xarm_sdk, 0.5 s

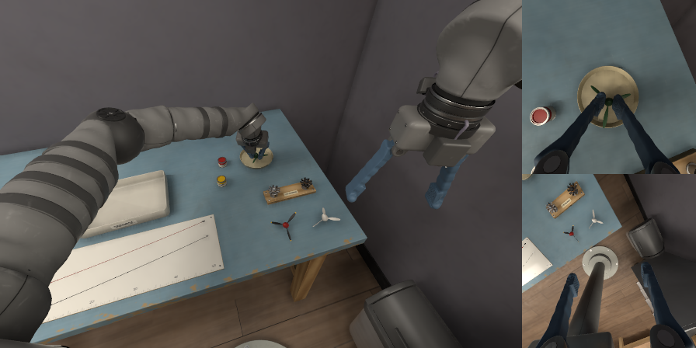R 367 -195 308, 0 0 -100, 0 -100 0, 124. L 746 93 37, 44 -2 -90, -7 -100 -1, 15. Camera 99 8 626, 68 7 -73, 10 -99 0
right.set_servo_cartesian([367.1, -195.3, 307.8, -179.9, 0.0, -0.1])
right.set_gripper_position(850)
left.set_servo_cartesian([746.1, 92.8, 36.7, -179.3, -26.1, -4.3])
left.set_gripper_position(100)

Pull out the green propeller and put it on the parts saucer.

left.set_servo_cartesian([746.3, 92.1, 32.2, -179.3, -26.2, -4.4])
left.set_gripper_position(341)
